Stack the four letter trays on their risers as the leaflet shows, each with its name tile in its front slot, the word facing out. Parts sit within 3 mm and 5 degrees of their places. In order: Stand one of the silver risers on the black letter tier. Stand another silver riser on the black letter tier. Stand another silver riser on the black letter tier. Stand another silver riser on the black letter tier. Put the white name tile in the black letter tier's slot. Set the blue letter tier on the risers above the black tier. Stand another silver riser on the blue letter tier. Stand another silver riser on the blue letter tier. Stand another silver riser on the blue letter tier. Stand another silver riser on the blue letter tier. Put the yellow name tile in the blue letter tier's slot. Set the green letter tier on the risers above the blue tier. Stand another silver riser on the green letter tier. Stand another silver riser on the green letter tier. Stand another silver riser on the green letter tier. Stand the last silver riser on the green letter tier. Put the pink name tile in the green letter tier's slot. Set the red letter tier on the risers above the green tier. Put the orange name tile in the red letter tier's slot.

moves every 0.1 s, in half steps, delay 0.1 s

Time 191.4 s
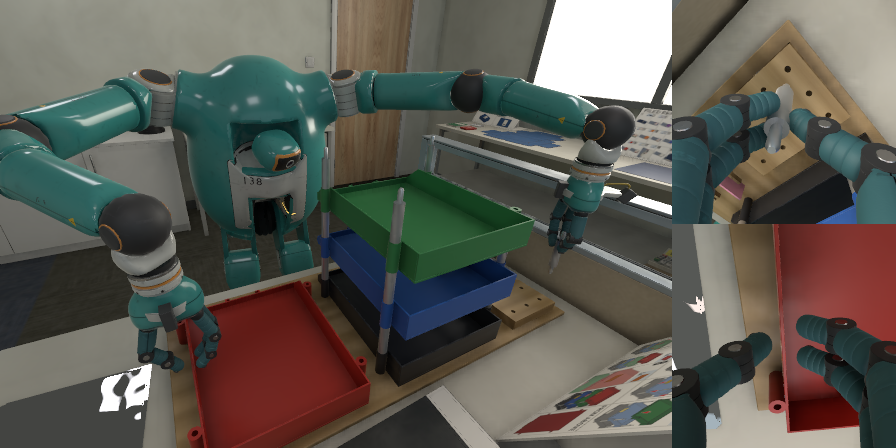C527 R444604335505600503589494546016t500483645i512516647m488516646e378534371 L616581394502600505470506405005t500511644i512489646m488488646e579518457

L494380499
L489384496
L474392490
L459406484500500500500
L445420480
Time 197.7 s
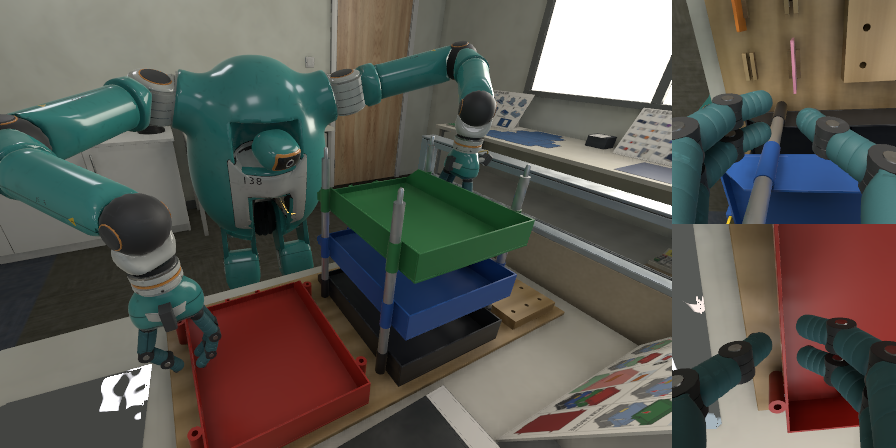C527 R444604335505600503589494546016t500483645i512516647m488516646e378534371 L572584434497600509534509407016t500517646i512484647m488484646e584503499

L502582499498488501500
L501584502500488500500
L500570500499490498500
L500552500499494498500
L500530500500496500500
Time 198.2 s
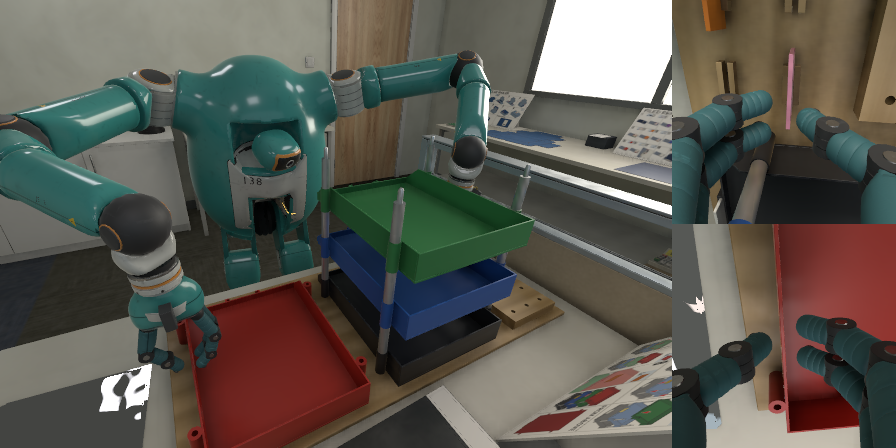C527 R444604335505600503589494546016t500483645i512516647m488516646e378534371 L572607434496600508544509411016t500517646i512484647m488484646e586508492

hold
hold
L501500502
hold
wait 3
L500514500
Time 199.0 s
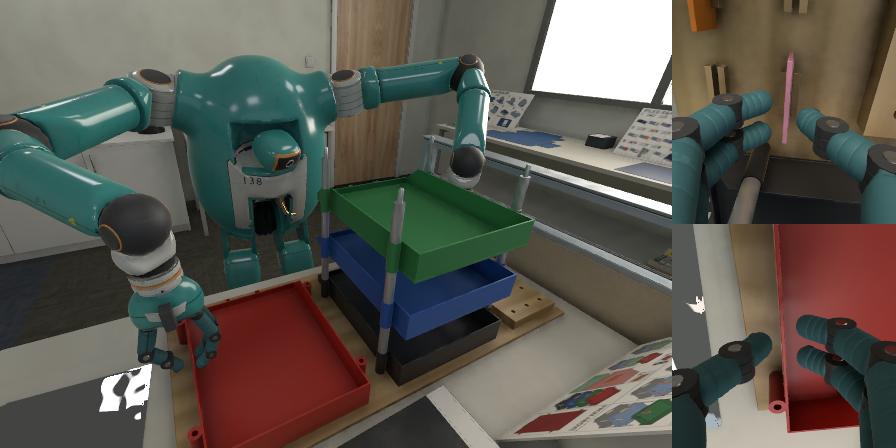C527 R444604335505600503589494546016t500483645i512516647m488516646e378534371 L572611434496600508546509412016t500517646i512484647m488484646e586510490

L500530500499502498500t500495500i500505500m500504500
L500536500t500494500
L500532500500500500500t500494499i500506499m500505500
L500518500t500494499i500506499m500505500e500502487
Lt500494500i500505500m500505500
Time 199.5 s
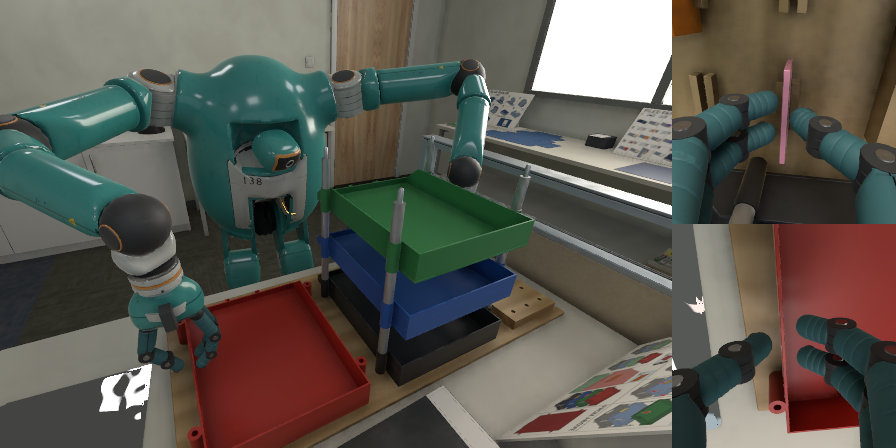C527 R444604335505600503589494546016t500483645i512516647m488516646e378534371 L572618434496600508545509411006t500512646i512489647m488488646e586513487

Li500504500m500505500
Lt500499500i500501500m500501500
Lt500490494i500508496m500508496
L500498500t500480488i500515492m500515492
L500482500t500474483i500521489m500520489
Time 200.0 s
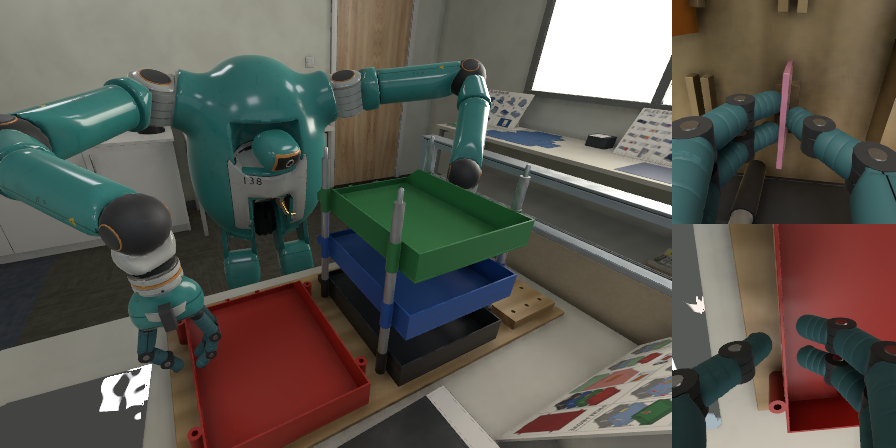C527 R444604335505600503589494546016t500483645i512516647m488516646e378534371 L572618434496600508546509411000t500509646i512492647m488491647e586512486

L499460498m500519490
L499432498t500475485
L500408500t500476485
L500388500
L498380501500500503500
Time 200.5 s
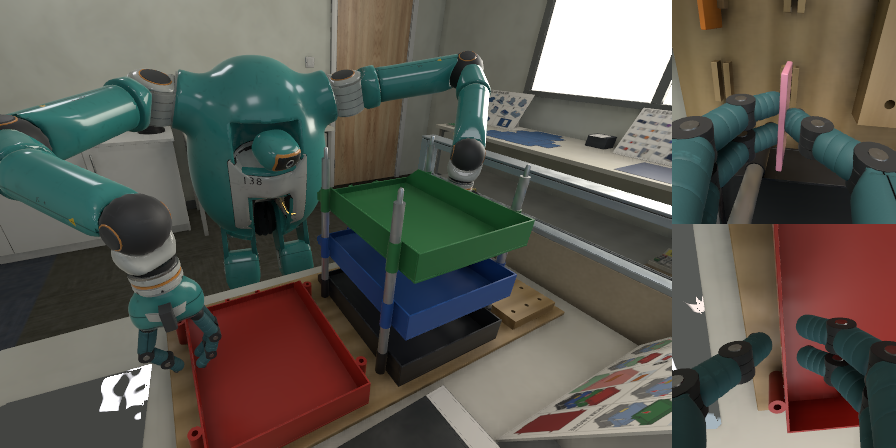C527 R444604335505600503589494546016t500483645i512516647m488516646e378534371 L572604434496600507546508411000t500507645i512492646m488492646e585507493

L500376500
L500376500
L500376500
L500376500
L499376498501500502500
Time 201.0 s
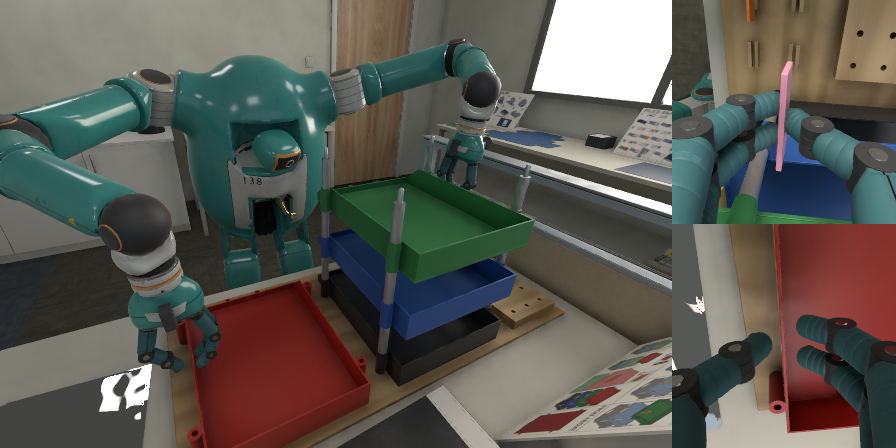C527 R444604335505600503589494546016t500483645i512516647m488516646e378534371 L572569434496600507545508411000t500507645i512492646m488492646e583500504

L499376498
L492378493
L477384485500500503500e497476464
L445412464e497470446
L416442447
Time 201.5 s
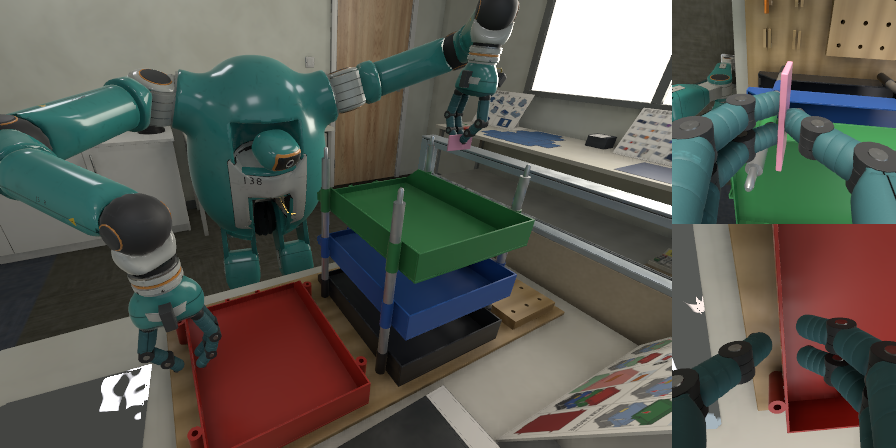C527 R444604335505600503589494546016t500483645i512516647m488516646e378534371 L569536433494600506545508411000t500507645i512492646m488492646e581495501

L396474445
L386494458
L381498486500500503500
L381502512498500504500e485476466
L386512531e486474483
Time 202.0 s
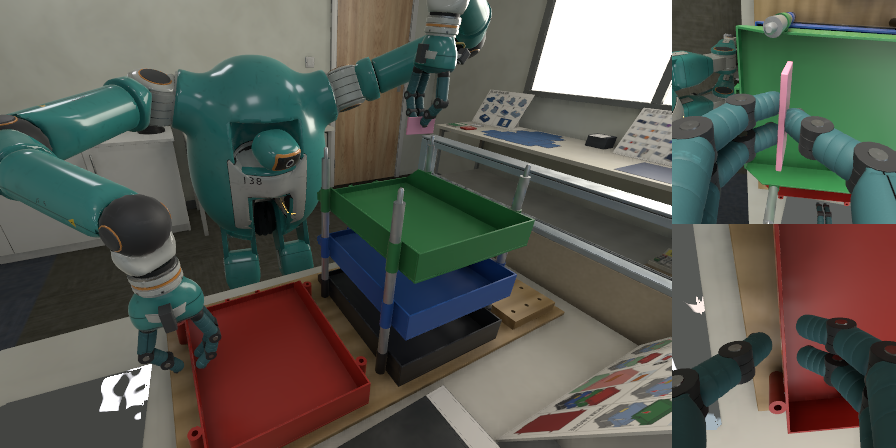C527 R444604335505600503589494546016t500483645i512516647m488516646e378534371 L541528423494600507545509411000t500507645i512492646m488492646e579489482

L397528542e490484485
L425554535500500503500
L452578523
L479588512501500504500
L494584505t500476486i500521489
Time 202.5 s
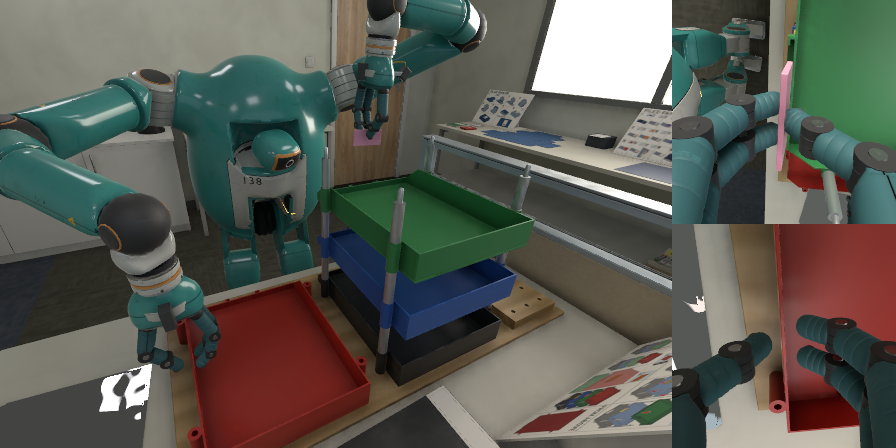C527 R444604335505600503589494546016t500483645i512516647m488516646e378534371 L517539431493600506545508411000t500507645i512492646m488492646e577486477

L498568501
L500552500
L500528500
hold
hold
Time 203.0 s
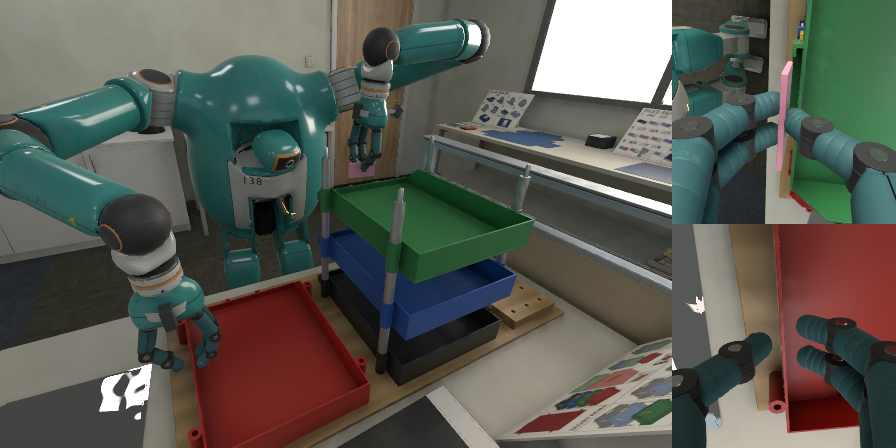C527 R444604335505600503589494546016t500483645i512516647m488516646e378534371 L516555431492600506545509411000t500507645i512492646m488492646e579492475

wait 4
L500498497
hold
L500500500
hold
L500502500
L503506497501498507500
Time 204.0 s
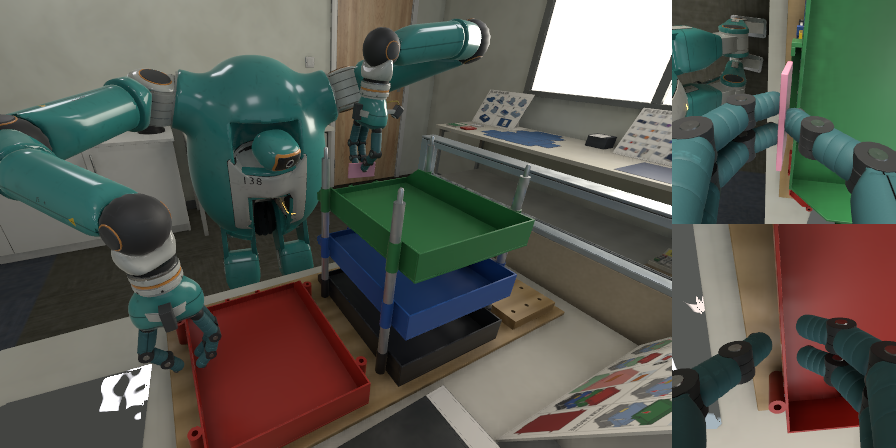C527 R444604335505600503589494546016t500483645i512516647m488516646e378534371 L516555431492600506545509411000t500507645i512492646m488492646e579492475

L506512495502498512500
L503512495
L500510497500500503500
L497510500
L498510501e498496501
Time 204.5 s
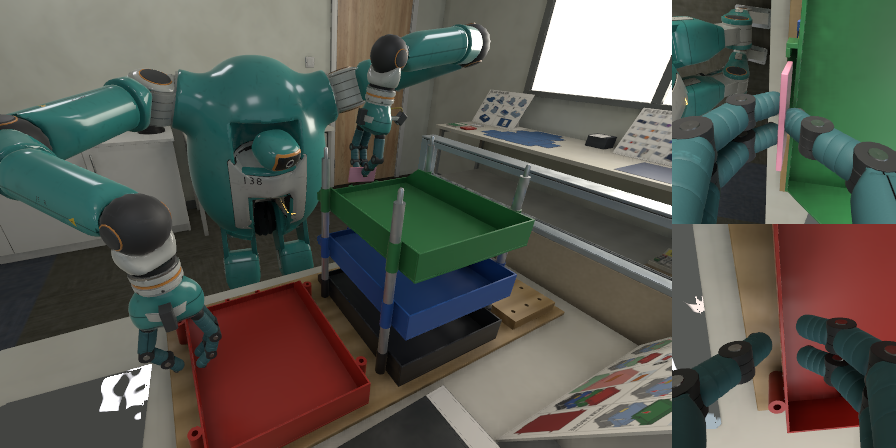C527 R444604335505600503589494546016t500483645i512516647m488516646e378534371 L517558430486599506545512411000t500507645i512492646m488492646e580494477

L500506497
L503502495
hold
L503500500
L505500503
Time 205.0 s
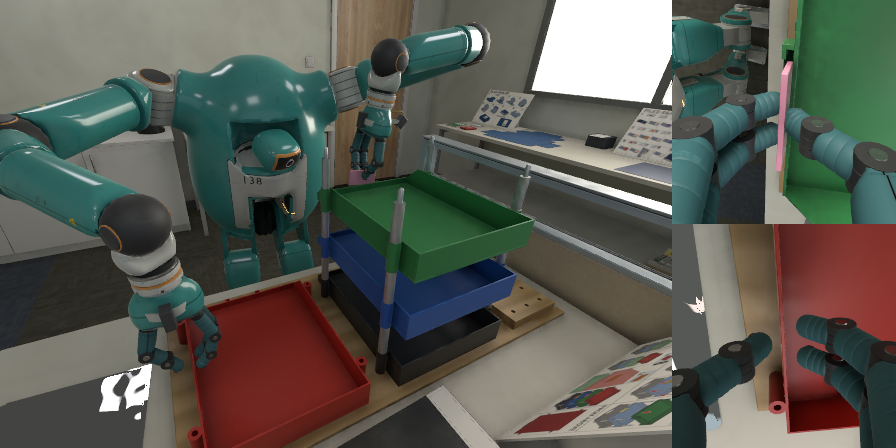C527 R444604335505600503589494546016t500483645i512516647m488516646e378534371 L517559430486599506545512411000t500507645i512492646m488492646e580493476

L508500504
L508500504t500477486i500522488
L508500504502500499500
L503502503503500495500
L497504500505500491500
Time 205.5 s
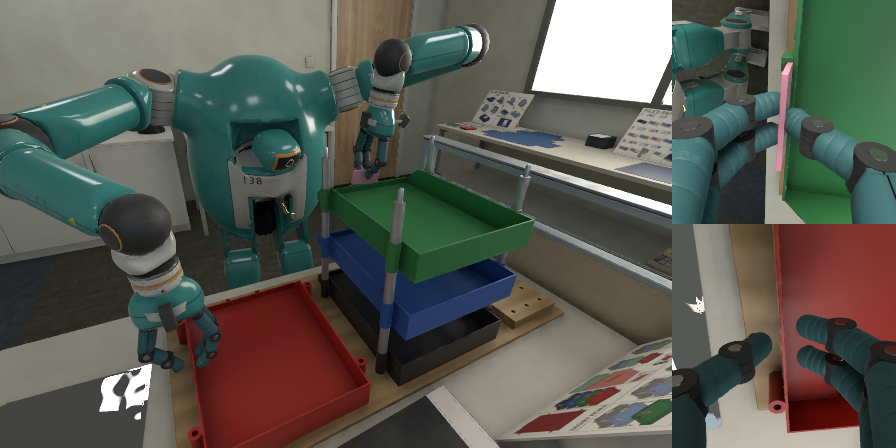C527 R444604335505600503589494546016t500483645i512516647m488516646e378534371 L519559431487599507545512412000t500507645i512493646m488492646e581494478

L496508498505500491500
L496510498505500491500
L497512500
L497514500
hold
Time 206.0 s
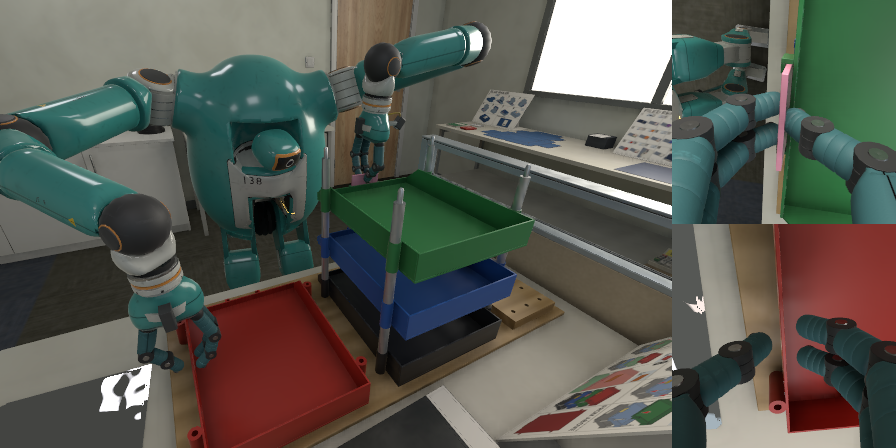C527 R444604335505600503589494546016t500483645i512516647m488516646e378534371 L518562431494599511546512412000t500507645i512493646m488492646e579493472

hold
L500502500
hold
Lt500482490i500517491m500515493
L500500500t500494497i500506497m500505498
L500498500t500501500i500499500m500499500
Lt500502500i500498500m500498500
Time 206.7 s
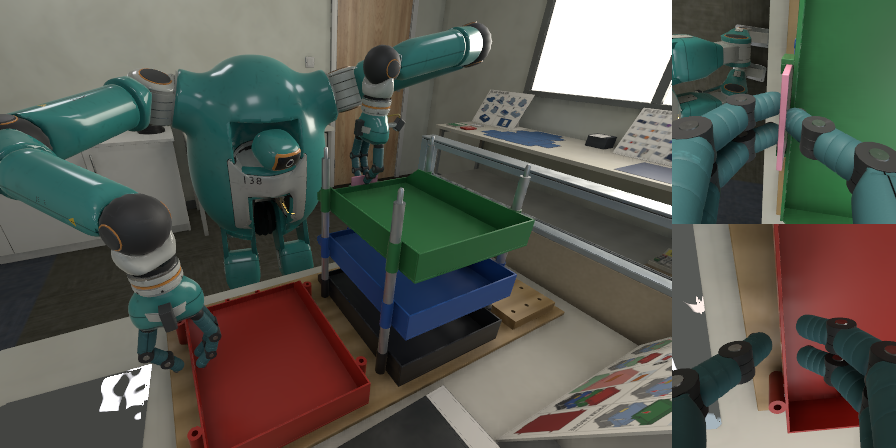C527 R444604335505600503589494546016t500483645i512516647m488516646e378534371 L518562431494599511546512412000t500508645i512492646m488492646e579494471

Lt500503500i500497500m500497500
Lt500503500i500496500m500496500
Lt500508500i500493500m500493500
Lm500495500
Lt500505500
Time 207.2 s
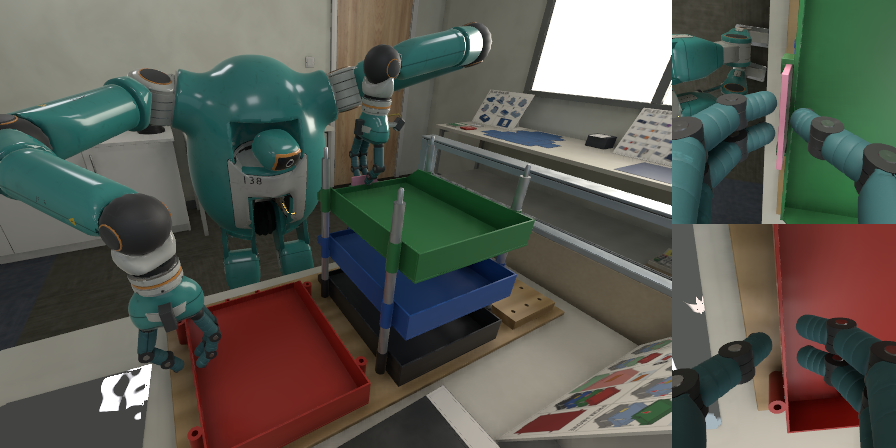C527 R444604335505600503589494546016t500483645i512516647m488516646e378534371 L518562431494599511546512412012t500515645i512486646m488486646e579494471

L500498500
L500496500m500499500
hold
hold
hold
Le497490500
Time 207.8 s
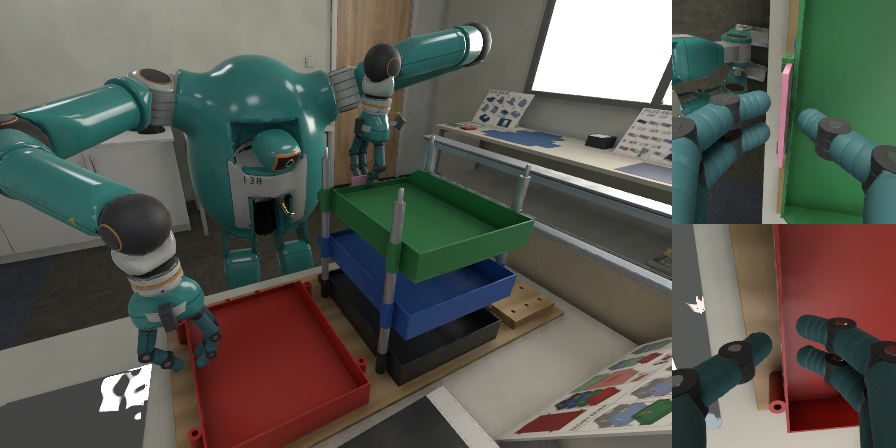C527 R444604335505600503589494546016t500483645i512516647m488516646e378534371 L518562431494599511546512412018t500518645i512483646m488483646e579493471

Le494478502
Re500498500 Le491474505
Le489472506
Le488472504
Le487470506
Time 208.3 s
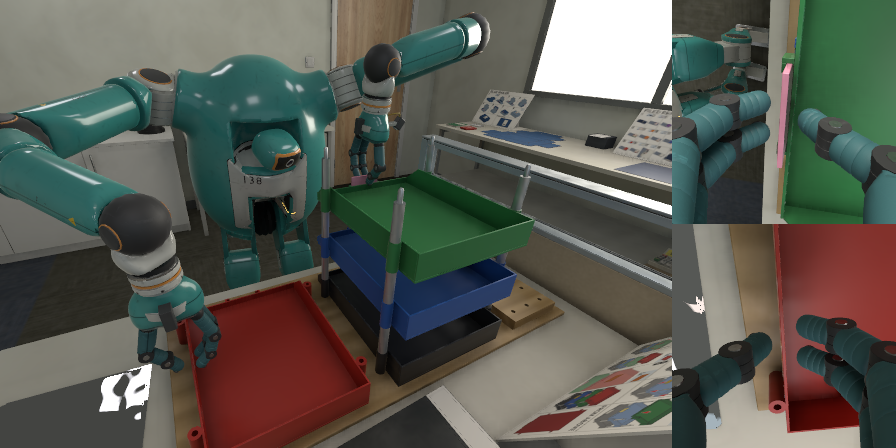C527 R444604335505600503589494546016t500483645i512516647m488516646e378534371 L518562431494599511546512412018t500518645i512483646m488483646e577488472

hold
hold
hold
hold
hold
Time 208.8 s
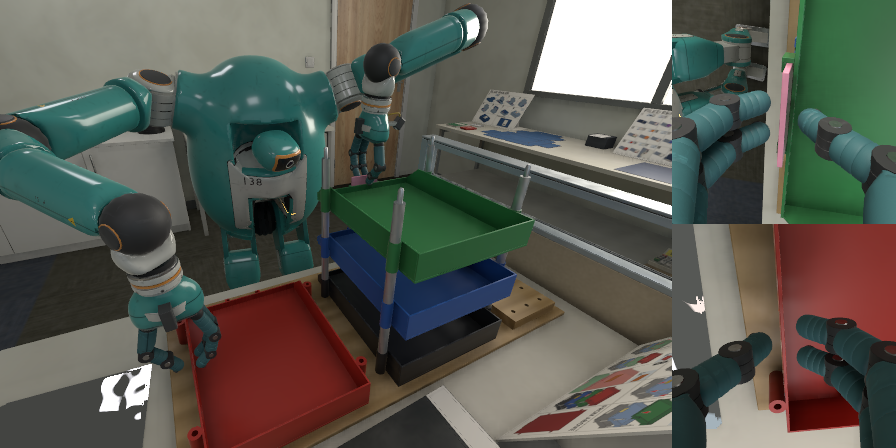C527 R444603335505600503589494546016t500483645i512516647m488516646e378534371 L518562431494599511546512412018t500518645i512483646m488483646e575485473

L500480500
L500458497500502500500t500498500i500502500m500502500
L501444476502516499500t500496499i500503499m500503499e485476491
L501442448502534496500t500498500i500502500m500502500e474472462
L501462412503544495500t500495498i500504499m500504499e464482424
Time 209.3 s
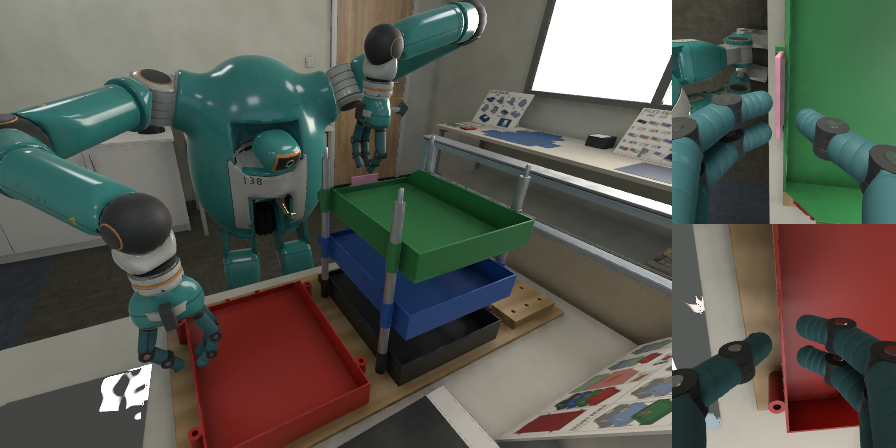C527 R444603335505600503589494546016t500483645i512516647m488516646e378533371 L518552427496599511538512408013t500516645i512485646m488485646e574482473

L500490382503550495500t500501501i500499501m500499501e455496397
L489500372503552495500t500496499i500503499m500503499e443500389
L473500375503554495500t500502502i500499501m500499501e431506386
L449498387503554495500t500502501
L430504395506554495500i500498501m500498501
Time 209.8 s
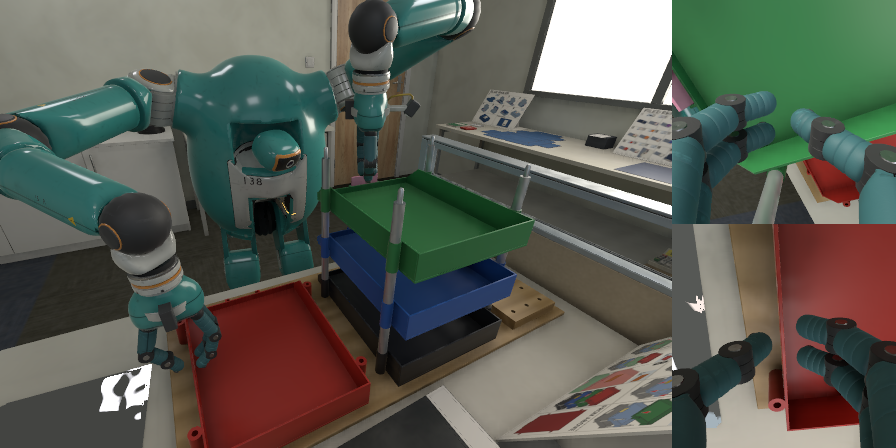C527 R444604335505600503589494546016t500483645i512516647m488516646e378533371 L514549396506599516491516402010t500514645i512486646m488486646e560480447

L419508406503554495500
L416526421505552496500
L433554443505548496500
L456578461503544497500e444542456
L478588479504538499500
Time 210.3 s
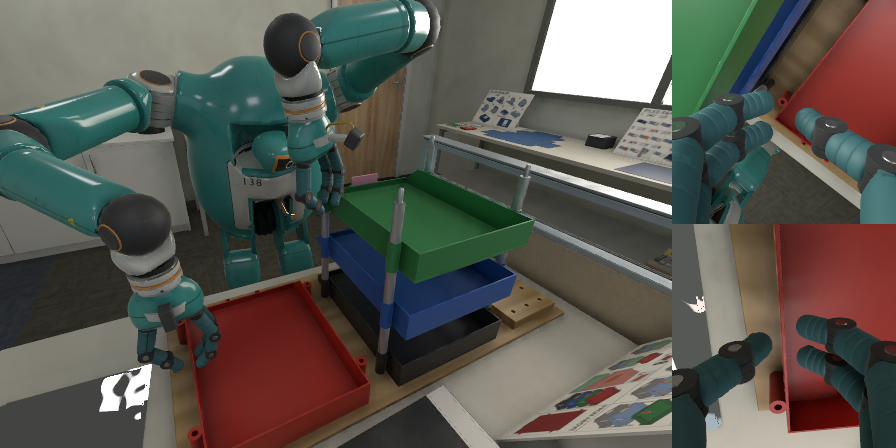C527 R444604335505600503589494546016t500483645i512516647m488516646e378534371 L494558375517597517447523418014t500516646i512485647m488485647e534489422

L491588492503530500500
L497592500503524500500
L500588500504524499500
L500588500504524499500
L500588500503524500500
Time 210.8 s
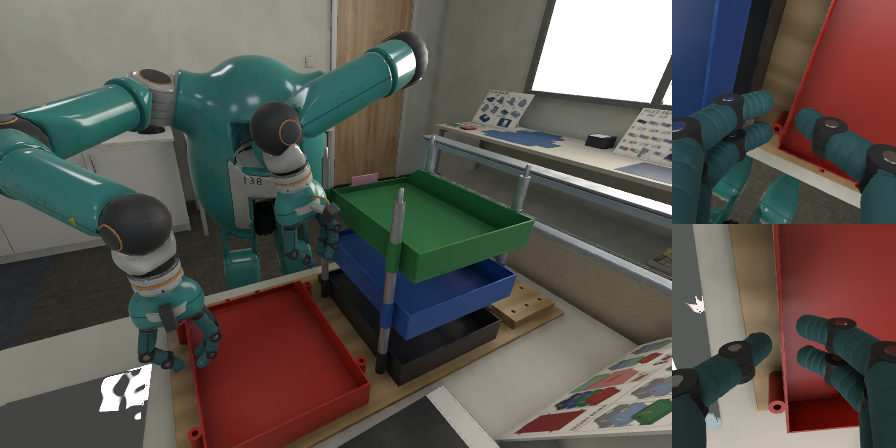C527 R444604335505600503589494546016t500483645i512516647m488516646e378533371 L492582373522596516427527437014t500516646i512485647m488485647e529502416

L500588500503524500500
L500584500503524497500
L498572501503520497500
L499550498501514502500
L500526500500508500500
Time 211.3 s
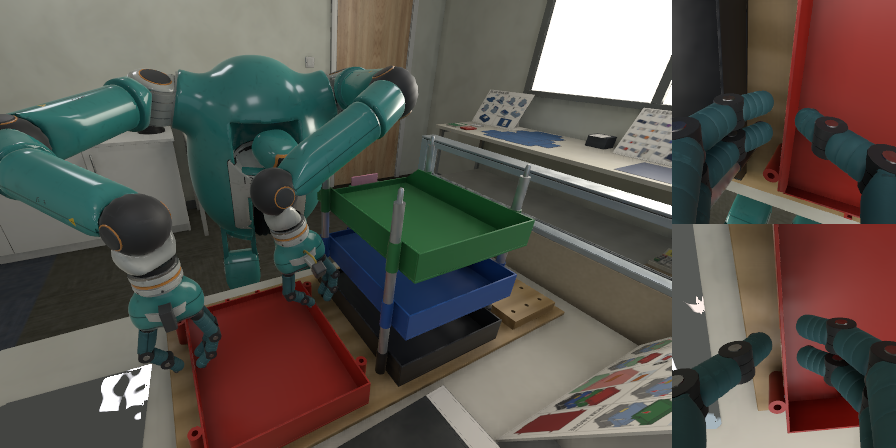C527 R444604335505600503589494546016t500483645i512516647m488516646e378533371 L491604373526596514416529454014t500516646i512485647m488485647e526516412

L500510500
hold
hold
R500516500 L505508506
R500532500t500503499i500497499m500498499 L510518510
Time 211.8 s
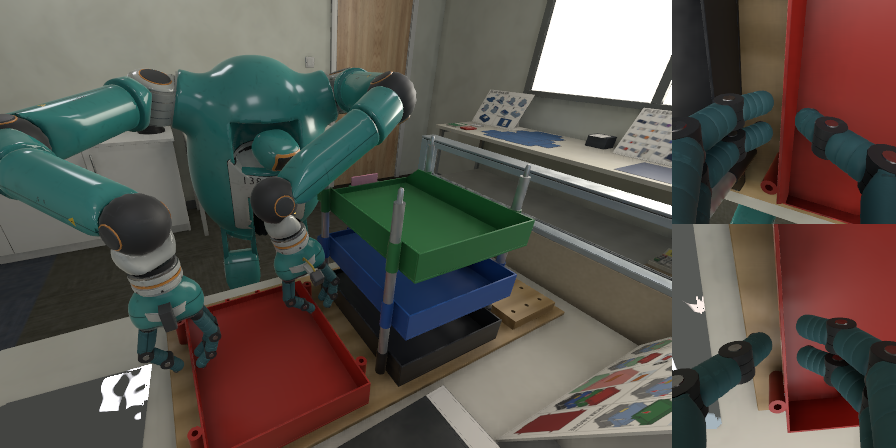C527 R444604335505600503589494546016t500483645i512516647m488516646e378533371 L491606373526596513415529456014t500516646i512485647m488485647e525518412

R500542500t500501500i500499500m500499500 L508530507
R502542499t500504499i500497499m500498499 L503534500t500495500i500504500m500504500
R502540499499500498500t500502501i500498501m500499501 L500536500i500505500m500505500
R500532500t500503501i500496501m500497501 L500528500t500495500i500505500m500505500
R500518503t500503501i500496501m500497501 L500516500t500495500i500505500m500506500
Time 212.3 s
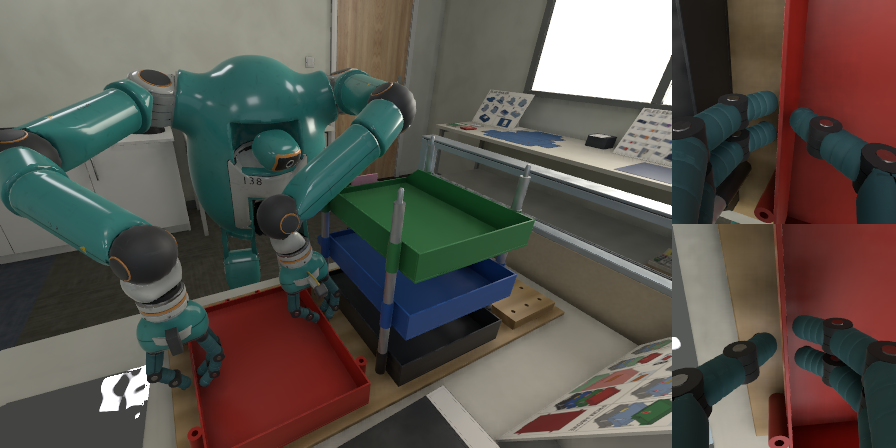C527 R444615335505600503589494545010t500487645i512513647m488514646e380539372 L493615374526596513415529456006t500512646i512488647m488488647e526523412

R500506500t500505500i500494500m500495500 L500506500t500495500i500505500m500506500
Rt500505500i500494500m500495500 Lt500495500i500506500m500506500
Rt500505500i500494500m500495500 Lt500494497i500504498m500505498
Rt500500499i500499499m500495500 Lt500485491i500512493m500512493
R500498500t500506497i500494497m500496498 L500498500t500476485i500519489m500519489
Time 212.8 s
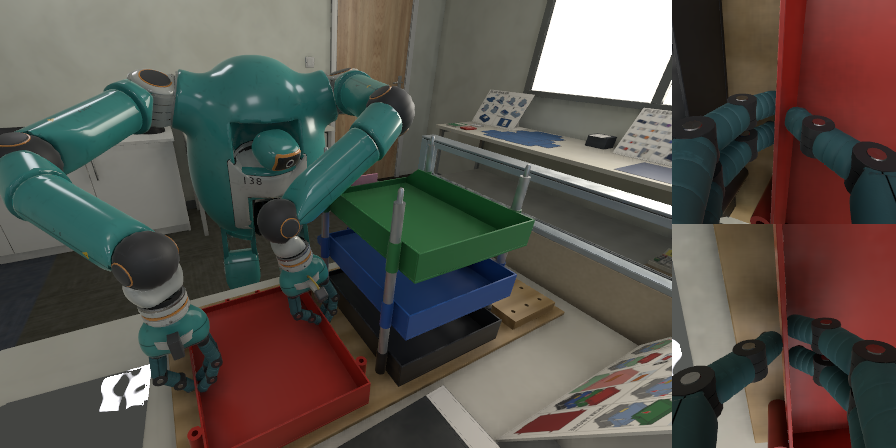C527 R444616335506600503589494546000t500491646i512508648m488509647e380540372 L493616374526596513415529456000t500509646i512492647m488492648e525524412

R497486500t500516491i500486493m500489494 L499484498t500475484i500520489m500520488
R496466498t500525486i500480490m500483491 L499464498t500475485m500520489
R495440497t500526484i500478488m500481490 L496440498e501456502
R492420496 L493422498
R495404497m500481490 L493406498
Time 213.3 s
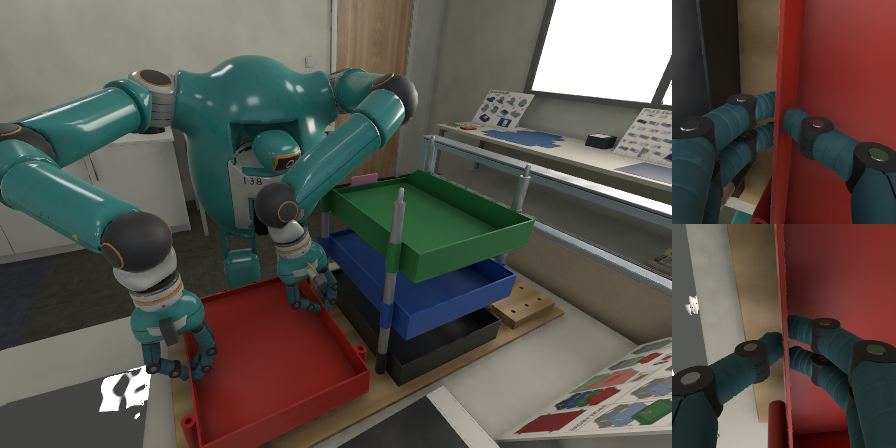C527 R443607335506600503589494546000t500493645i512507647m488507646e378537372 L492606374526596513415529456000t500507645i512493646m488493646e526519412

R497398500e493446498 L497398500
R500392500t500524485e496444498 L500392500
R499392498e499448498 L501392502
R498396501e502452499 L500398503
R499392498e506450501 L500394500
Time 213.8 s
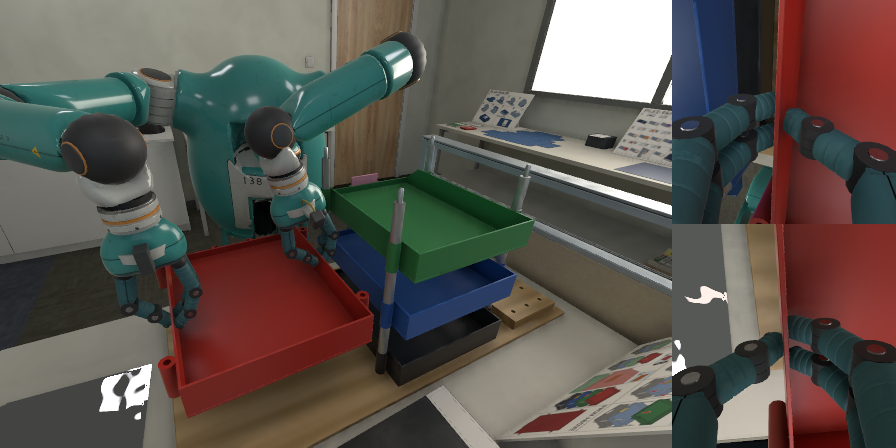C527 R443579335506600503589493545000t500493645i512507647m488507646e376523371 L492578374526596513415529456000t500507645i512493646m488493646e528502415

R499392498e510450502 L502392499
R499394498e513452503 L501394502
R499396498e515452503 L501396502
R499396498 L503394500
R499392498 L501392502
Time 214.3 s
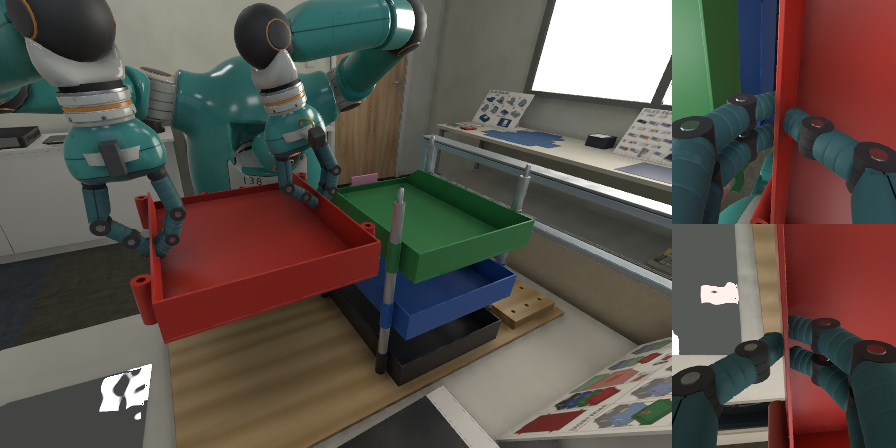C527 R443549334506600503589493545000t500493645i512507647m488507646e378510372 L492549373526596513415529456000t500507645i512493646m488493646e528488420

R500396500e528442509 L505398503e479450522
R516404507500500503500e534426516 L522404511e488440533
R538418521e545430518 L542418523e508440545
R563450534e553458508 L570450536500498503500e550454549
R585476544e559478503 L591478545498500504500e586470559
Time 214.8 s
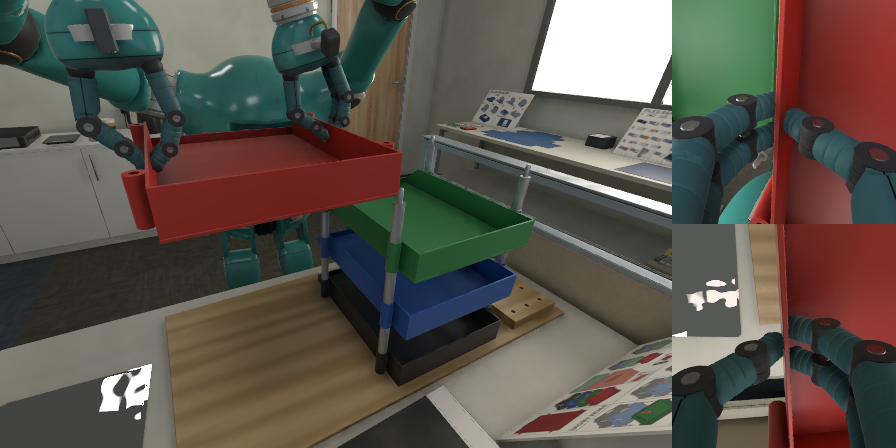C527 R449523338506600503589493546000t500494645i512507647m488507646e387493375 L497523377526596513415529456000t500507645i512493646m488493646e526474428

R593500548e565492501 L601500552496500508500e606494564
R593498548e566492506 L600500550494500512500e606500574
R593500551e572492509 L600502553494500515500e601508580
R593502551e574494512 L598504554494500515500e595516585
R593502551e578494517 L600502553494498515500e586522587
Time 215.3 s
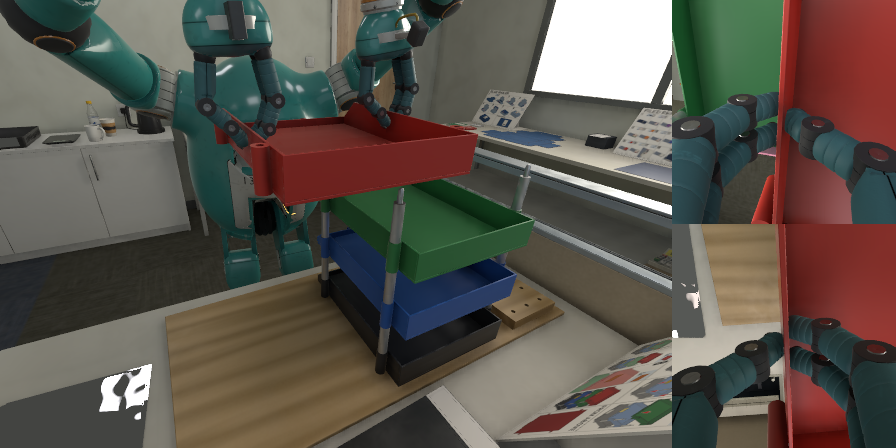C527 R474522351506600503589494546000t500494644i512507647m488507646e404489376 L523522390515599508412517455000t500507645i512493646m488493646e551471447

R594502550e580494523 L601502552491498515500e579526588
R594500550e584494530 L601502552491500515500e569532591
R592502549e586498536 L598504552493500513500e556534586
R592502549e589500543 L597502550494500512500e547534583
R585502544e584500550 L589502546496500511500
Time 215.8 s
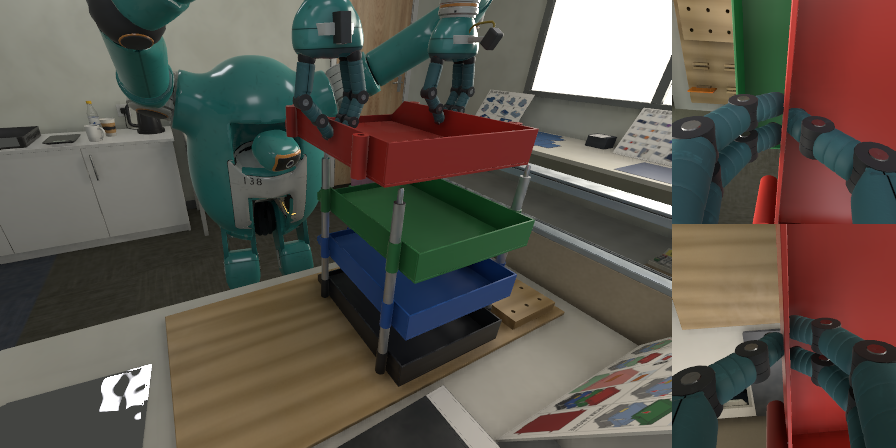C527 R500522365505600503589494546000t500494644i512507647m488507646e427488383 L550522403501600500411501454000t500508645i512494645m488494646e571478471

R562514532 L565514535498500507500
R538518518 L540518521i500517492
R515516506 L518512509
hold
R499502498
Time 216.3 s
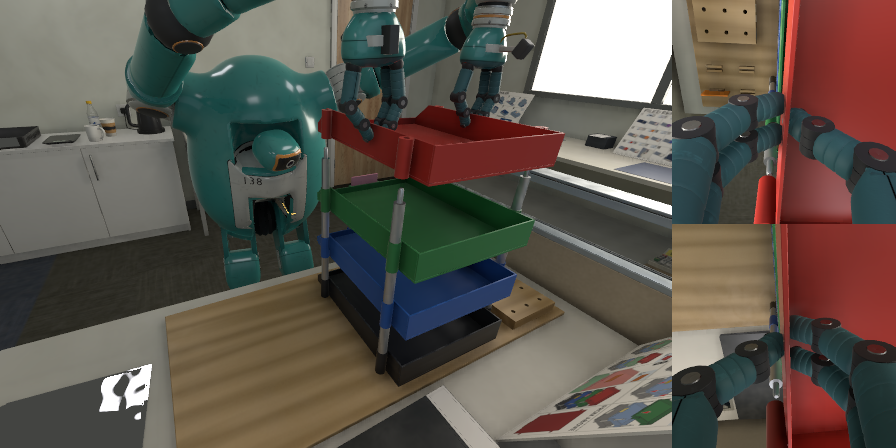C527 R512524371505600503589494546000t500494644i512507647m488507646e442489392 L562525410496600499411496455000t500508645i512494646m488494646e577484483

hold
R500502497
R500506497 L500504500500498500500
R497510497t500523486i500477488m500480489 L498508501
R499512498500498500500 L497508503
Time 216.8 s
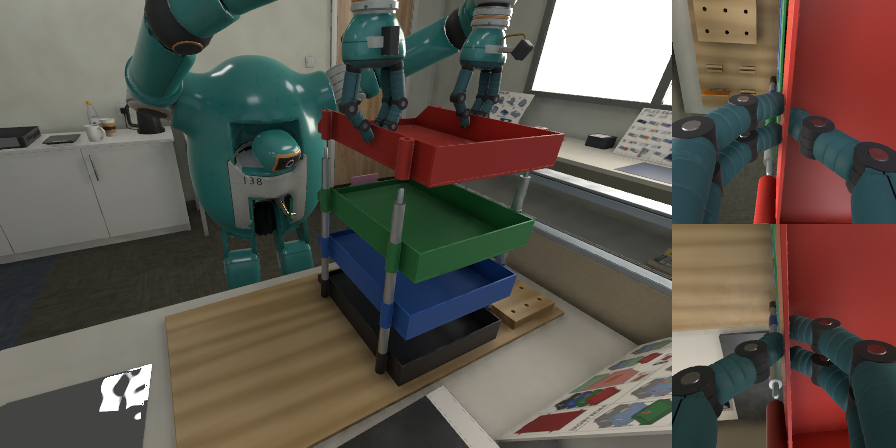C527 R513525371506600503589494546000t500494644i512507647m488507646e442489392 L562526410497600499411497454000t500508645i512494646m488494646e577484483

R499510498 L498508501
R499510498 L501508502
R500510497 L500508500
R500512497 L500508500
R499512498 L500508500
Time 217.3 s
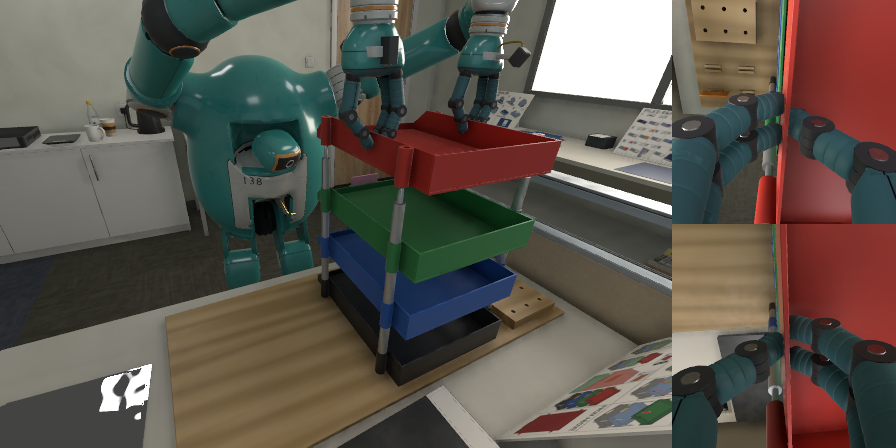C527 R513528371506600503588493546000t500493645i512507647m488507646e441491390 L562528410497600499411497454000t500508645i512494646m488494646e578485483

R499510498 L500508500
R499508498 L500506500
L500504500
hold
hold
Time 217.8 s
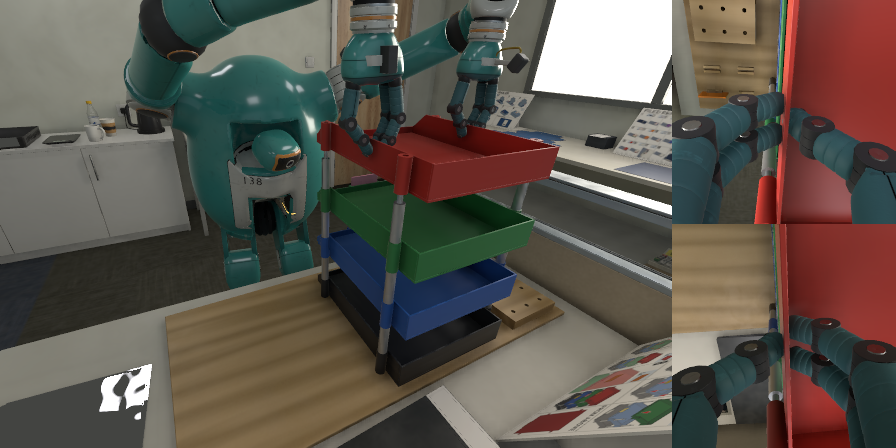C527 R513530371506600503588494546000t500493645i512507647m488507646e440492389 L562530410497600499411497454000t500508645i512494646m488494646e578486483

hold
R498510501 L501508502
R498520501 L501518502
R499520498 L500518500
R499514498 L500512500
R499508498 L500506500
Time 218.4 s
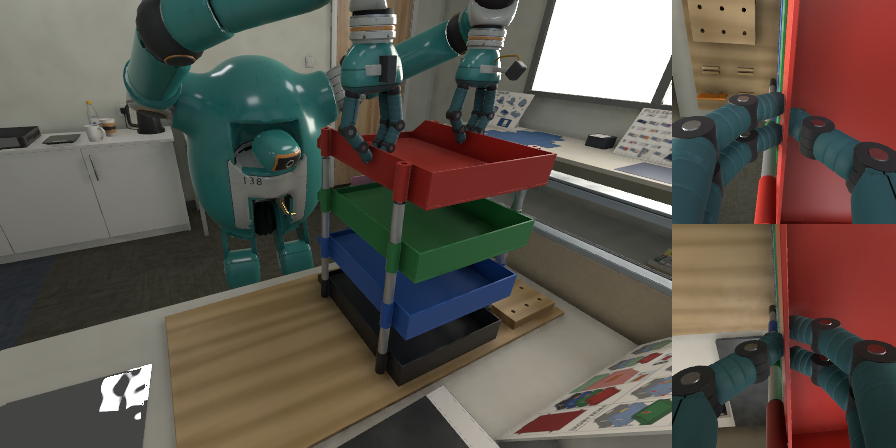C527 R513533371506600503588494546000t500493645i512507647m488507646e440493388 L562533410497600499411497454000t500508645i512494646m488494646e578487484

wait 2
Rt500518490i500482491m500485492 Lt500480489i500513494m500514493
R499500498t500506498i500494498m500495498 L501502502t500493497i500505498m500505498
Rt500499500i500501500m500501500 Lt500501500i500499500m500499500
R500500500t500498500i500502500m500502500 Lt500502500i500498500m500498500
R500500500t500497500i500503500m500503500 Lt500502499i500496500m500496500
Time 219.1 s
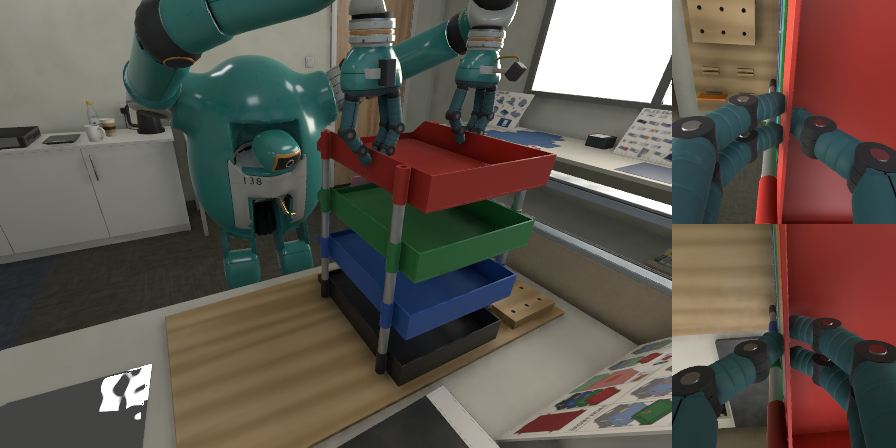C527 R512533371506600503588493546000t500492645i512509647m488509646e439494388 L562533410497600498411497454000t500510646i512494646m488493646e578487484

Rt500496500i500503500m500503500 Lt500503499i500495500m500496500
R500498500t500493500i500507499m500507500 L499498498t500506500i500493501m500493501
R500492500t500494500i500505499m500505500 L499492498i500494501
R500478500 L500476500
R498460501t500498500i500501500 L500460503500498500500m500498500
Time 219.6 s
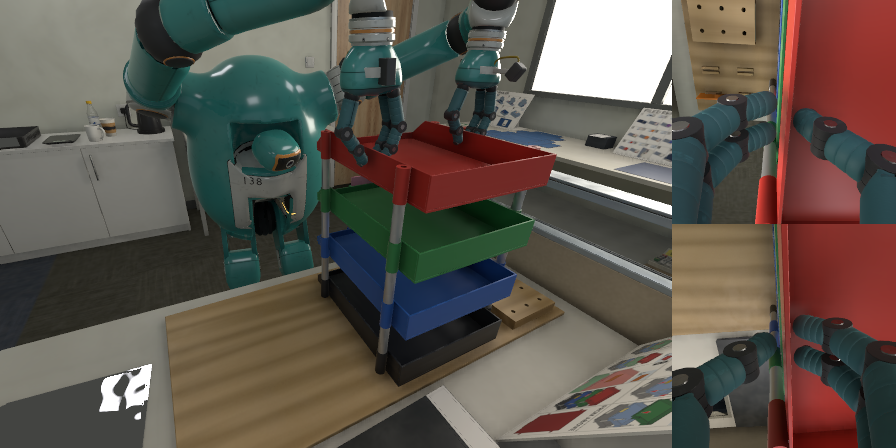C527 R512533371505600503588494546012t500485645i512515646m488515646e439493388 L562533410497600499411496454012t500516645i512487646m488487646e578487484

R491434502499500498500 L499444518497488503500
R477422500e491454518 L501438540491476505500i500499500m500499500
R447446502 L504460569489470506500
R417480503 L505488591489466509500
R395500500501500502500 L512502604490460510500
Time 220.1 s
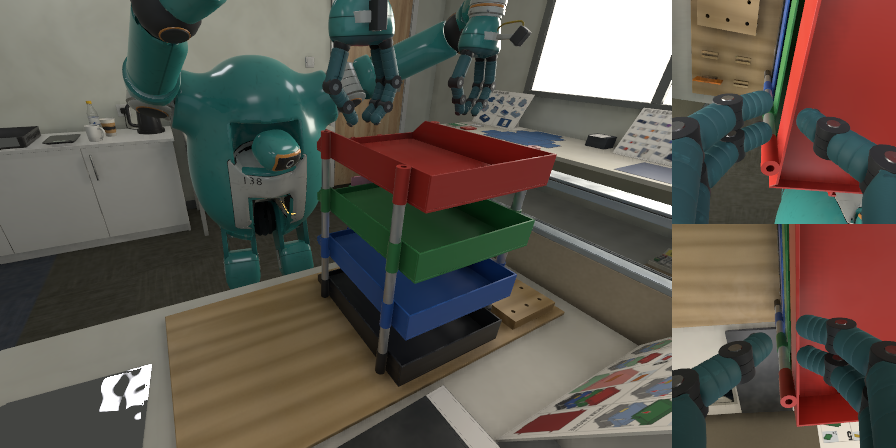C527 R506517371506600502588493546015t500484645i512516646m488516646e435485389 L563520419495600492420491441015t500517646i512484647m488485647e579487493

R385500501 L527500609492456509500
R380500502e377500466 L545502610497454505500
R379500503e374492481 L565504602501454502500e489560578
R376502503e374488497 L569520585504454499500e485552564
R375504501e377496504 L558550566509456498500e478534559
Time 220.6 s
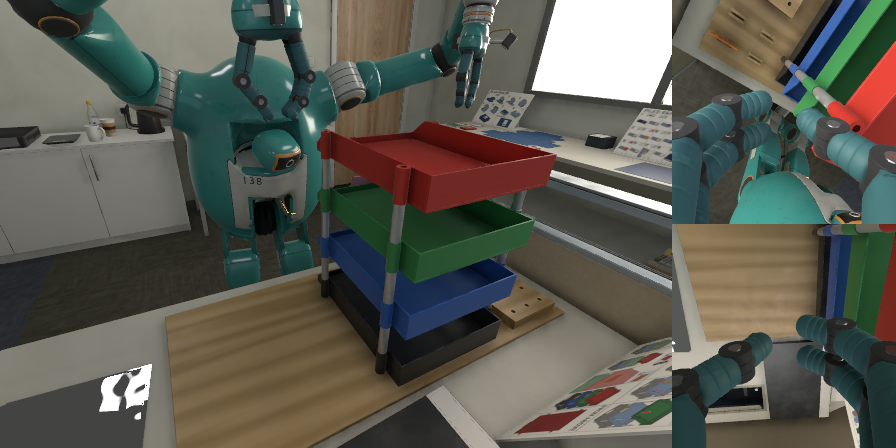C527 R475517372506600502588493546015t500484645i512516646m488516646e402484378 L573521448495598483451482414016t500517646i512484647m488484647e578503521

R375500501e381506512 L541570544510460500500e471510557
R376500500e386512518 L522580521510466500500e476498540
R378502501e388512527 L508586507508472501500
R378504501 L500588500508476501500
R380510502 L499584498507478502500
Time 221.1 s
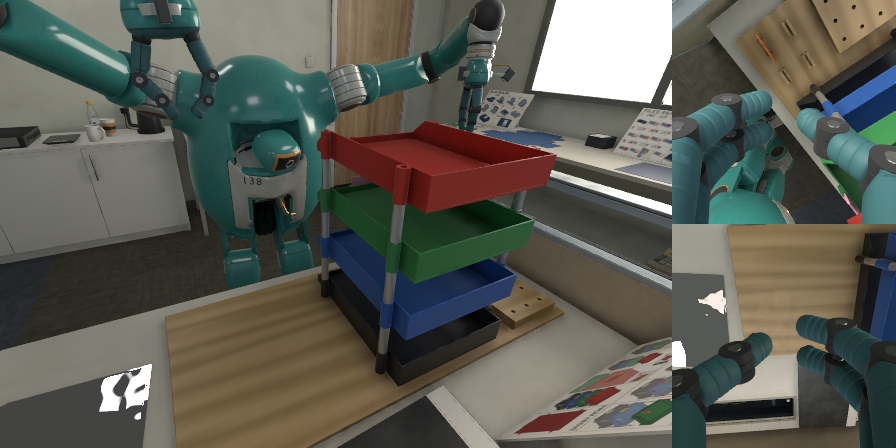C527 R441518373506600502588493546015t500483645i512516646m488516646e369486383 L583540458499599489485490402016t500517646i512484647m488484647e572508534

R382522500 L500584500507478502500
R386540502 L500588500507478502500
R397558503 L499586498506478501500
R416580501 L499584498506478501500e507498489
R433598500 L500586500506478501500e510498484
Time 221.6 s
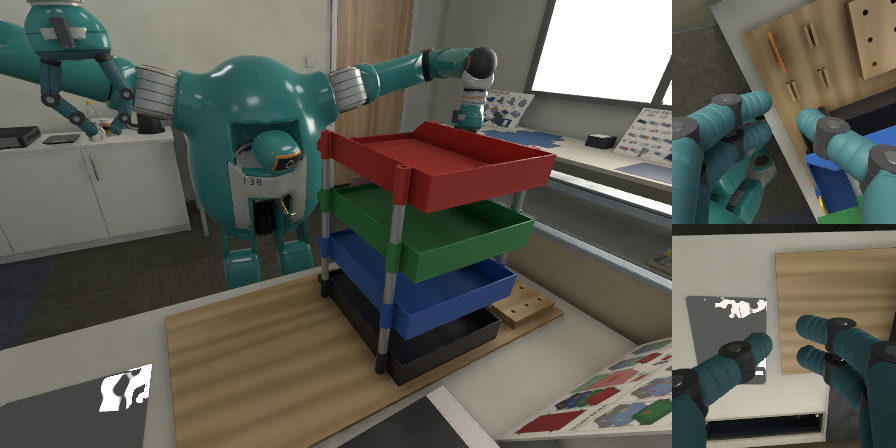C527 R410526374506600503588493546015t500483645i512516646m488516646e341493398 L582564458499600496506496400016t500517646i512484647m488484647e572506535

R454604501 L500584500506478501500e512492477
R473604501 L500586500507478502500e516490472
R487588500 L500584500507478502500e519492464
R496564501 L502586499507478502500e522494457
R500538500 L500584500506478501500
